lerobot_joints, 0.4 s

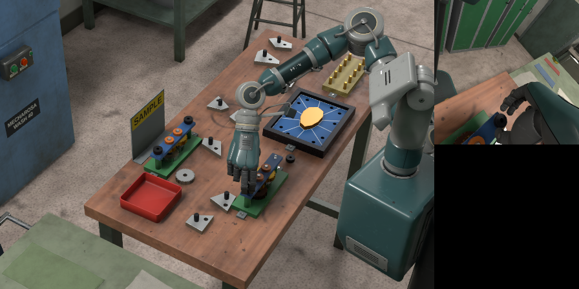R joints 118 27 -124 104 -28 53 99, 409 31 96, -2 0 -100, -56 83 1, 29, tips 15 25 124, 23 68 126, 6 69 125, -10 40 66, -22 39 59. Torso joints 641. Base. Camera -361 1112 1347, 48 -59 -65, -76 -65 3
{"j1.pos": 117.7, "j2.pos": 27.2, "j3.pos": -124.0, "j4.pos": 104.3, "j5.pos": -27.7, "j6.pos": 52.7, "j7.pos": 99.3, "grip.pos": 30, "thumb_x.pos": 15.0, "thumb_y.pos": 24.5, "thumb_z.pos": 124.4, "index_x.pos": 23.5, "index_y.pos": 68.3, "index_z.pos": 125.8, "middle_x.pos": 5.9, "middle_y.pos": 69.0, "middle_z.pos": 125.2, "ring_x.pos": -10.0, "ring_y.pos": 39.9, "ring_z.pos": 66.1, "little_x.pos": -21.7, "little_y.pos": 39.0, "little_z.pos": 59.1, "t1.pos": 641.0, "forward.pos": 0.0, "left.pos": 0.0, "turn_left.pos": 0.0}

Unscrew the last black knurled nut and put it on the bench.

{"j1.pos": 116.7, "j2.pos": 27.2, "j3.pos": -124.5, "j4.pos": 104.8, "j5.pos": -28.7, "j6.pos": 51.0, "j7.pos": 98.8, "grip.pos": 5, "thumb_x.pos": 15.9, "thumb_y.pos": 41.6, "thumb_z.pos": 120.7, "index_x.pos": 22.8, "index_y.pos": 57.7, "index_z.pos": 123.9, "middle_x.pos": 5.9, "middle_y.pos": 58.6, "middle_z.pos": 123.3, "ring_x.pos": -10.0, "ring_y.pos": 39.9, "ring_z.pos": 65.1, "little_x.pos": -21.5, "little_y.pos": 39.9, "little_z.pos": 58.7, "t1.pos": 640.9, "forward.pos": 0.0, "left.pos": 0.0, "turn_left.pos": 0.0}
